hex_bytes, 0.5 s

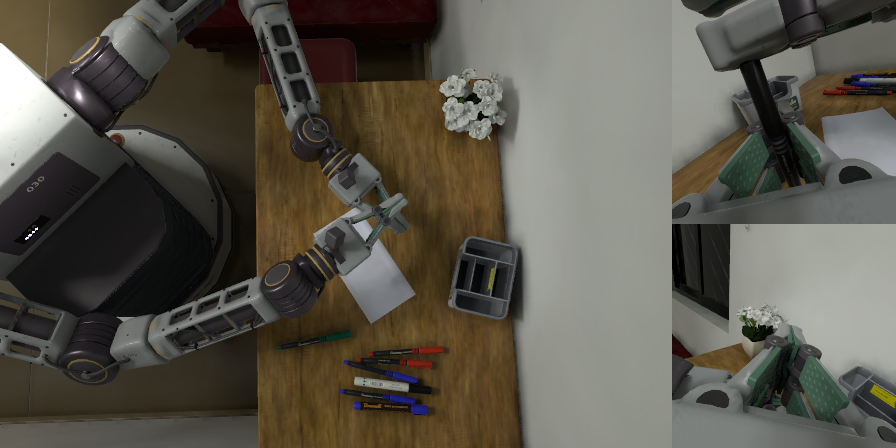R 111 981 194, 78 2 63, 62 11 -77, 0. L 128 1074 174, 71 8 -70, -71 0 -71, 0. Camera 1150, 1 99 16, 100 -1 0

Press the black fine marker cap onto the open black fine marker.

78B8158098047CC80AFFF8007FF7FF800800800FFF
